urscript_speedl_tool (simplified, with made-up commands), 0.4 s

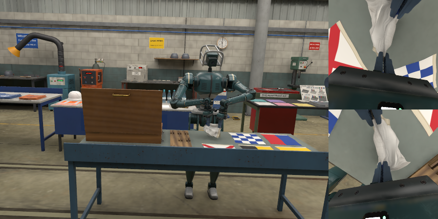R 411 554 2100, 11 99 -7, -60 1 -80, 3. L 492 551 2032, -11 99 8, 60 0 80, 4. Base. Camera 663, 1 20 98, 100 -3 0

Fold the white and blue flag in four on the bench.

right: speedl(in_tool([0.014, 0.039, 0.002, 0.08, -0.01, -0.58]), a=5)
right: rq_move(255)
left: speedl(in_tool([-0.007, 0.018, -0.003, 0.08, 0.01, -0.59]), a=5)
left: rq_move(242)
set_base([0.000, 0.000, 0.000])
